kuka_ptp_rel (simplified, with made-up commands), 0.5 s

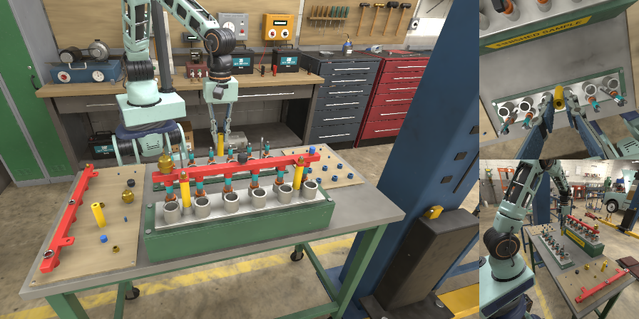R joints 1 29 23 94 -13 60 41, 522 140 199, 0 -1 -100, -25 -97 1, 20. Torso joints 420. Base. Camera 1176 -174 567, -72 43 -54, 50 87 3

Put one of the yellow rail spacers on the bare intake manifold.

PTP_REL {A1 -11.17, A2 3.62, A3 2.46, A4 -9.85, A5 -1.88, A6 6.96, A7 12.05}
GRIP(0.0)
SET_torso({t1 -0.9})
